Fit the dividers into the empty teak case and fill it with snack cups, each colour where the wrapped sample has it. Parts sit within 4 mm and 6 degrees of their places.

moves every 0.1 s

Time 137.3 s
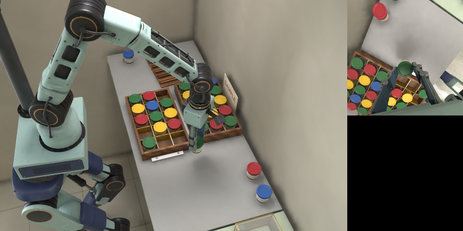C549 R520754442501600500452500412048e450632438

R468500540
R471500536
R476500530
R484501520
R493500509
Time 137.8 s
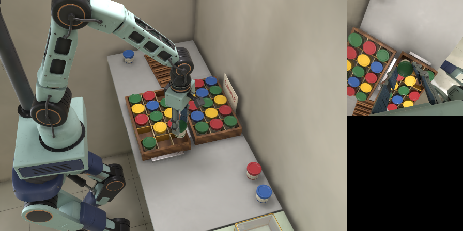C549 R507754458501600500452500412048e441628444

hold
hold
hold
R500512499
R500523499
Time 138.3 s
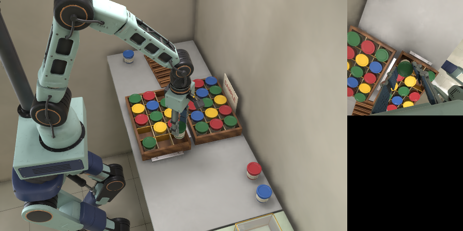C549 R507758457500600500452500412048e442628444

R500527499
R500524500
R500519500
R500513500
R500507500
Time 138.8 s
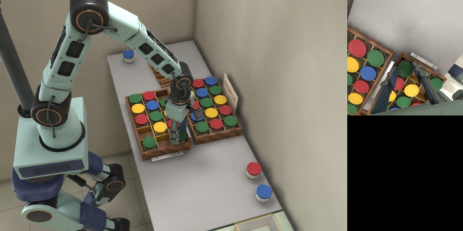C549 R507768457500600500452500412048e450632445

hold
hold
R500501500500500500513
hold
hold
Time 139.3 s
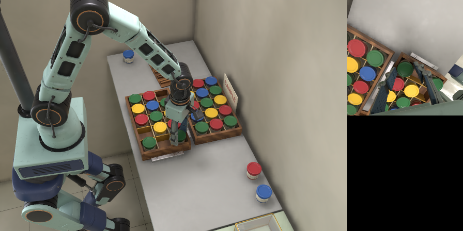C549 R507768457500600500452500412061e451632445

hold
R501492499
R503479498500499500500
R511474494500496499500
R523482488500492498500
